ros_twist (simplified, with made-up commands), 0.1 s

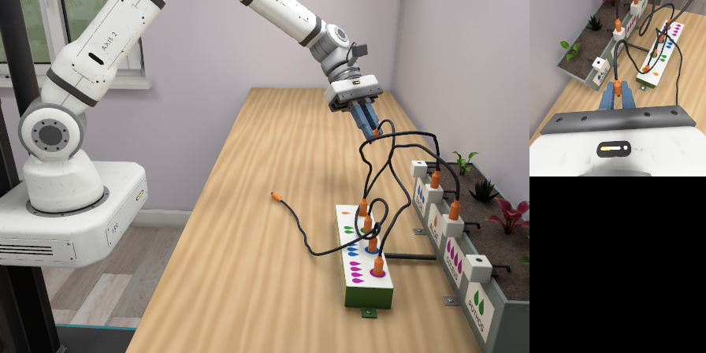R 699 78 168, 41 -59 -70, -85 -52 -6, 12. Base. Camera 544 -823 464, -7 91 -41, 100 8 0

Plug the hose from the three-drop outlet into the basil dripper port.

twist: {linear: {x: 0.142, y: -0.064, z: 0.025}, angular: {x: -0.61, y: -0.34, z: 0.13}}
gripper: {position: 0.000}
cmd_vel: {linear: {x: 0.000, y: 0.000}, angular: {z: 0.00}}
